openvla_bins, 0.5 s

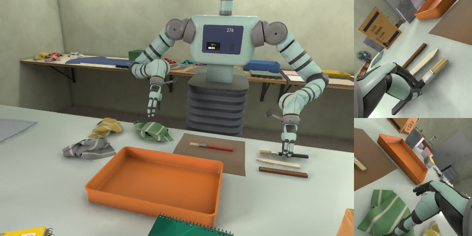R -95 -28 1021, -4 93 37, -24 35 -91, 81, tips 13 -10 103, 18 89 104, 3 90 105. L 423 138 907, -3 93 37, 20 -36 91, 9, tips 13 -28 104, 17 -50 105, 3 -50 105. Base. Camera 470, 3 -93 -37

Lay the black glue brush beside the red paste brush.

128 128 128 128 128 128 255 128 128 128 128 128 128 128 128 128 108 106 123 128 130 129 0 128 128 128 128 128 128 128 128 128 128 128 128
